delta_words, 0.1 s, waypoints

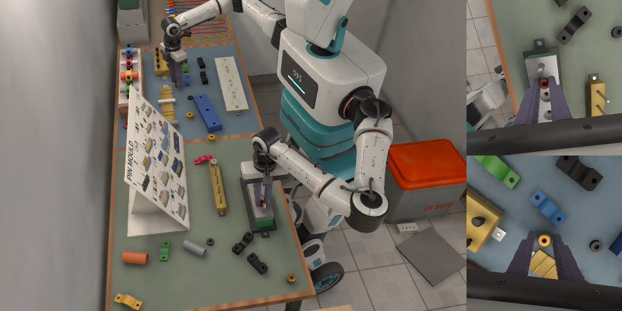R -241 1084 1458, 0 100 0, 63 0 -77, 34. L 88 1023 772, 0 100 0, -99 0 -16, 17. Base. Camera 1110, 0 73 69, 100 0 0

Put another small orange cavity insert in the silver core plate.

R right 0 tipaway 0 L down 9 ccw 1 close 17 B500500500
